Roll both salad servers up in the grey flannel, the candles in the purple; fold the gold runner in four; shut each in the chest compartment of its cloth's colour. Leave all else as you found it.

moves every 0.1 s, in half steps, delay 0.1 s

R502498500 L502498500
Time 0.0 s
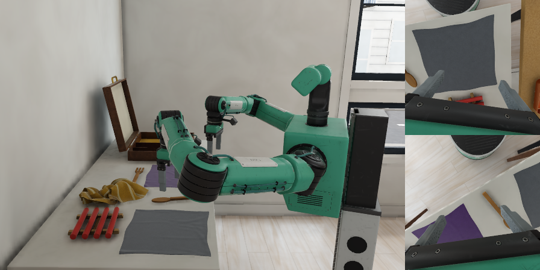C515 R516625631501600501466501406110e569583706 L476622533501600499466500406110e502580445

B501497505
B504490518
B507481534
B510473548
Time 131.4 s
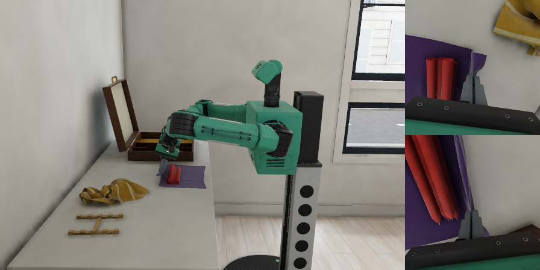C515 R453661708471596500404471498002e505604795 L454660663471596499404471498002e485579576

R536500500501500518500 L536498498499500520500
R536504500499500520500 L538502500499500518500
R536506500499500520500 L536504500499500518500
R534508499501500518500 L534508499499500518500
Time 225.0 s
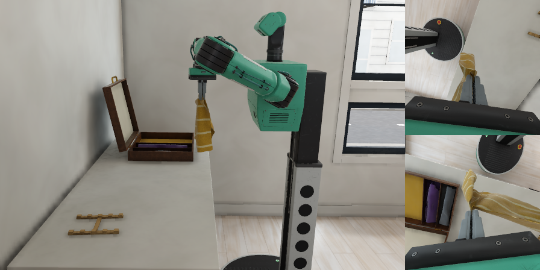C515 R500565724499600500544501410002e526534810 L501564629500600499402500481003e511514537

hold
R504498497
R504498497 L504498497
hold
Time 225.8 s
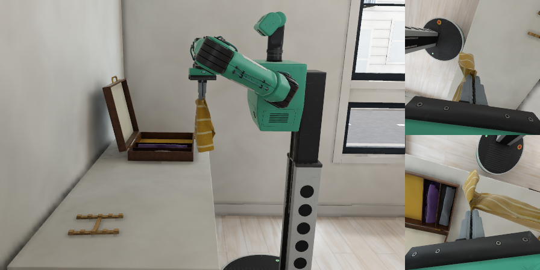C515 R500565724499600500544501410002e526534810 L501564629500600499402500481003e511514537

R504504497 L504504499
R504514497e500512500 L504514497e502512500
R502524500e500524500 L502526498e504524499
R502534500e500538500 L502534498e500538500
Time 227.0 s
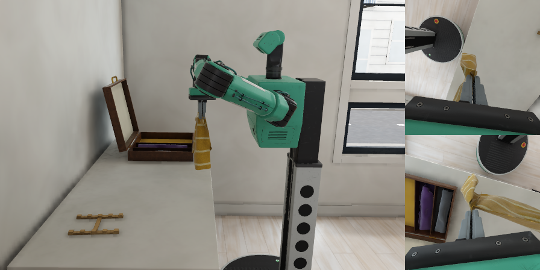C515 R500586724499600500544501410002e526553810 L501587629500600499402500481003e511533537

R502540500e498542500 L502540498e498544500
R502538500e498540498 L504538497e498542500
R502534500e498538498 L504534499e500538500
R504534497e498538498 L502534500e500538500
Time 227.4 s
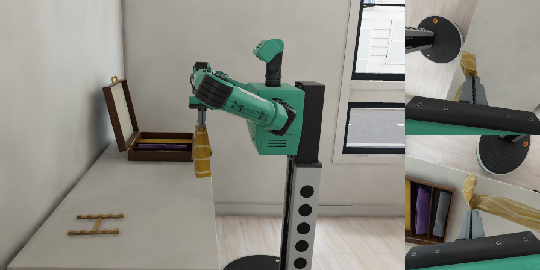C515 R500595724499600500544501410002e526562810 L502595629500600499402500481003e511542537

R504536497e498540498 L502538500e500542500
R502542500e498544500 L502542498e498546500
R502538500e498542500 L502538498e498542500
R502534500e498538498 L502536500e500538500
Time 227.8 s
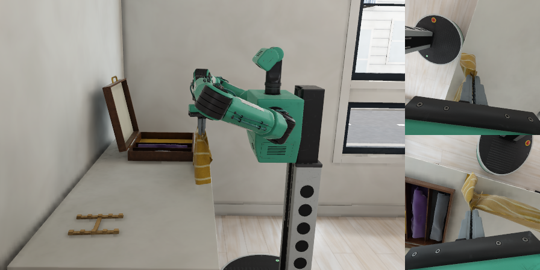C515 R500604724499600500544501410002e526571810 L501604629500600499402500481003e511551537

R502536500e498540498 L504538499e500540500
R504538499e498542498 L504538499e500542500
R502530500e498538498 L502530500e500538500
R502518498e498526498 L502518500e500528502
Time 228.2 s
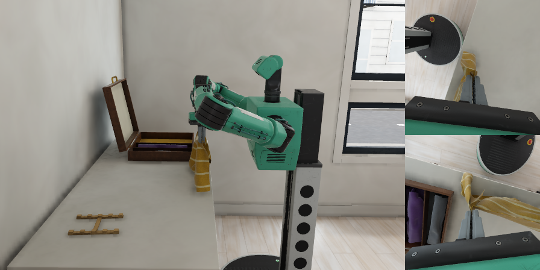C515 R500613724499600500544501410002e526580810 L501613629500600499402500481003e511560537

R502508498 L502508498
hold
hold
hold
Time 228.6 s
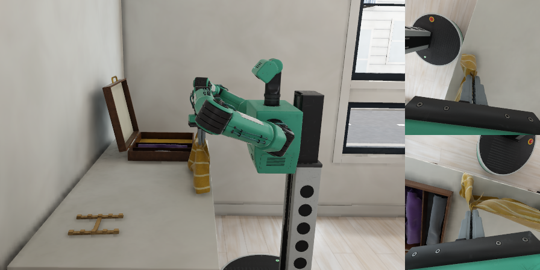C515 R500614724499600500544501410002e526583810 L501614629500600499402500481003e511563537

hold
hold
hold
hold
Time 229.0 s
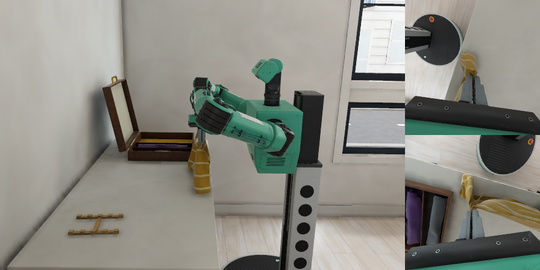C515 R500614724499600500544501410002e526583810 L501615629500600499402500481003e511563537

hold
hold
hold
hold
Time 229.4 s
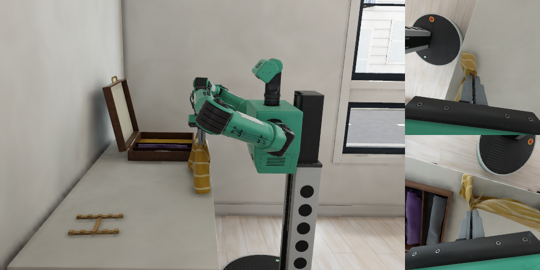C515 R500614724499600500544501410002e526583810 L501615629500600499402500481003e511563537

hold
hold
hold
hold
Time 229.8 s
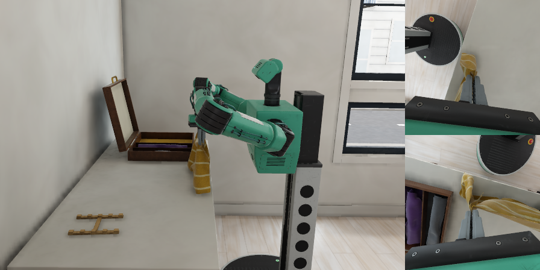C515 R500614724499600500544501410002e526583810 L501615629500600499402500481003e511563537

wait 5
R489498496 L489498494
R472500490 L472500488500502502500
R455504483500500498500 L455504483
R446504478 L444506480500504500500
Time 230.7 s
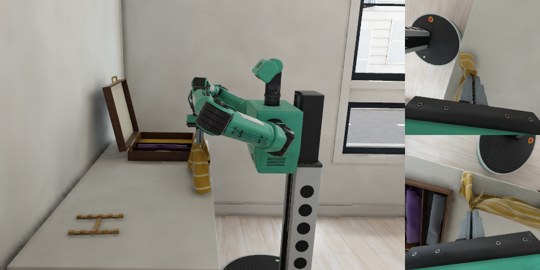C515 R497615723499600500544501410002e524583809 L498615628500600499402500481003e511564536

R444506477 L442506479500504500500
R446510478 L446508478500504502500
R448510478500502500500e467500473 L448510478500504502500e501514492
R450512478e469500472 L448512478500504502500e499514494
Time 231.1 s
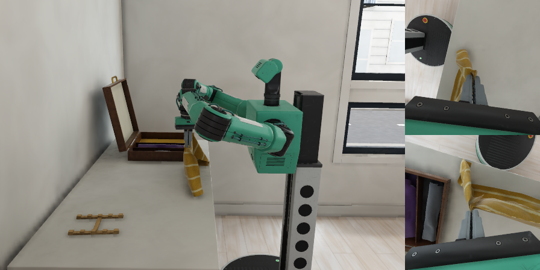C515 R484617718501600500544500410002e516584803 L486616624500600500401500484003e511569534

R450516478498504502500e469504472 L450514478500506502500e497518494
R450520478498506502500 L450520478500506502500e495518497
R452524477500506500500 L450524478500506500500
R452528477500506500500 L452528475500506500500
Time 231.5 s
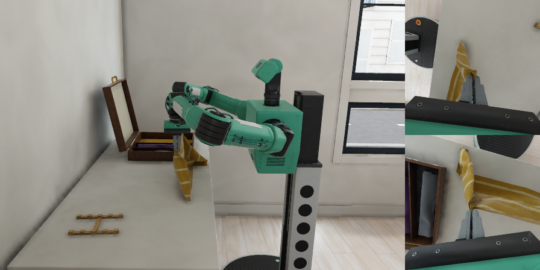C515 R472620713501600500541499409002e509584797 L474620619500600500401500489003e511572533

R454532477500504502500 L454532475500506502500
R456534477500504502500 L456534477500506502500
R456536477500506502500 L456536477498504502500
R456540477500506502500 L458538476498504500500
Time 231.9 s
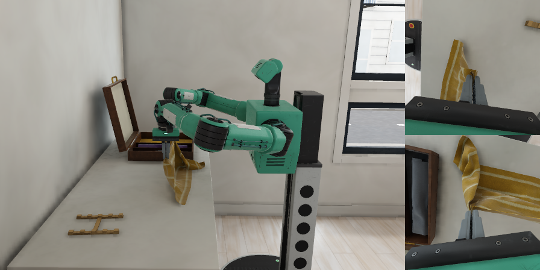C515 R462628708501600500537500407002e503588791 L463628613500600501400500493003e509578533

R462538478500504500500 L462538480500506500500
R469534481498504500500 L469534481500506502500e494514503
R478526487 L477528485
R487518492500502502500 L484518490500502502500
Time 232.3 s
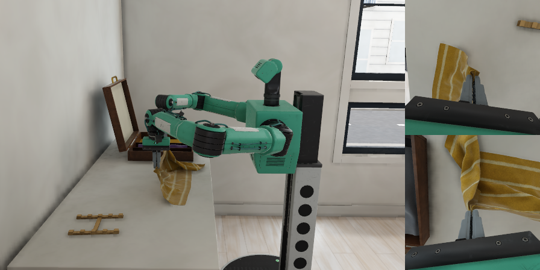C515 R452637703501600500533500406002e497591785 L454636609500600500400500497003e508582533

R493508495 L493510495
hold
hold
hold
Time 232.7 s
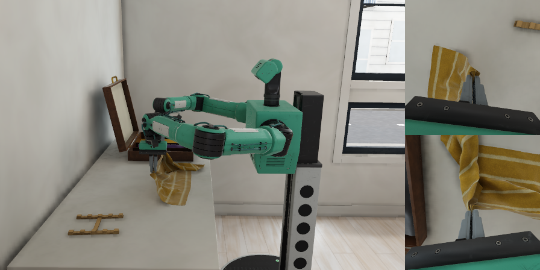C515 R450639702500600500533500405002e496593783 L451639607500600500400500498003e508583533

hold
hold
R500498502 L500496502
hold
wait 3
